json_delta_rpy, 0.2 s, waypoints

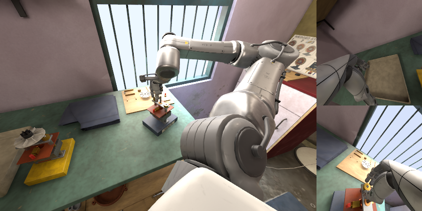R 406 -460 157, 2 -1 -100, 77 -63 3, 22, tips 15 31 134, 26 70 135, 7 69 136, -11 43 71. L 658 189 276, 0 0 -100, -100 0 0, 104, tips 9 10 133, 25 -112 135, 6 -113 135, -11 -113 131. Base. Head -54 38. Camera 105 -71 497, 46 -63 -62, -81 -59 0

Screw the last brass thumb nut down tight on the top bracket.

{"right": {"position": {"x": 1.0, "y": 0.0, "z": -1.3}, "rotation": {"roll": 0.0, "pitch": 0.1, "yaw": -2.8}, "grip": 0.13, "thumb": {"thumb_x": 1.0, "thumb_y": 3.0, "thumb_z": 1.0}, "index": {"index_x": 0.0, "index_y": -4.4, "index_z": 0.0}, "middle": {"middle_x": 0.0, "middle_y": -4.9, "middle_z": 0.0}, "ring": {"ring_x": 0.0, "ring_y": 0.1, "ring_z": -0.4}}, "left": {"position": {"x": 0.6, "y": 0.3, "z": -0.4}}}
